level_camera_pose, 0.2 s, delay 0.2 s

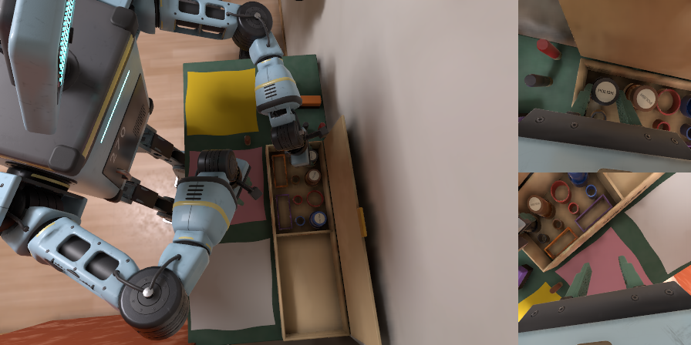R -43 886 187, 24 97 -10, -37 0 -93, 50. L 164 994 330, 43 90 2, 6 0 -100, 43. Base. Camera 1039, 0 96 27, 100 0 0
R489722297524597490463500407050 L541749333543590502506500400043 B500500500

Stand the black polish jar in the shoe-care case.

L541749333543590502506500400058
